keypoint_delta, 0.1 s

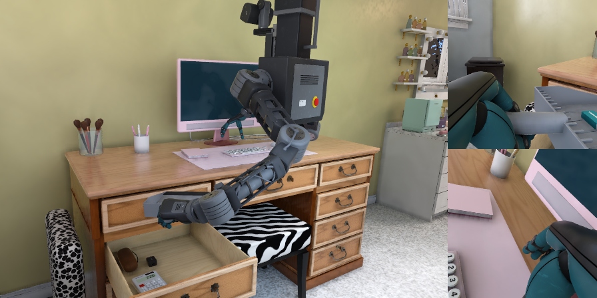R 58 342 1821, -6 99 -12, -98 -3 21, 96, tips 15 -12 123, 21 106 124, 4 106 125, -13 107 122. L -150 434 925, -23 72 66, 95 30 0, 0, tips 13 -40 121, 20 -45 124, 4 -47 122, -12 -43 119. Base. Camera 1250, 1 22 97, 100 -3 0

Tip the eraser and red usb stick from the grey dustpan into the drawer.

R500500500 L500552496503505495503506494t511474488i498518490m500504498r500500500 B500500500
